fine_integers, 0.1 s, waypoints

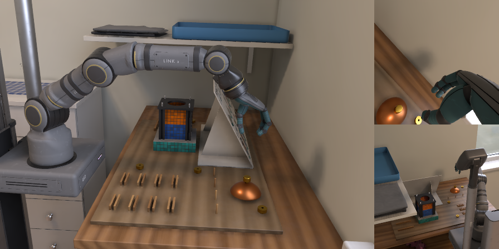R 670 -82 1022, -2 1 -100, 100 6 -2, 35, tips 12 16 104, 20 63 105, 5 63 105. Base. Camera 551 -955 1344, -6 94 -34, 100 7 3
66954,-8242,102185,-21367,-22726,125,3502,1228,1556,10441,1963,6306,10509,520,6329,10476,0,0,0

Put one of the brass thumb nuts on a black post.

69295,-11971,97500,-23814,-20345,93,3487,1220,1585,10383,1961,6325,10511,518,6343,10478,-12,6,1
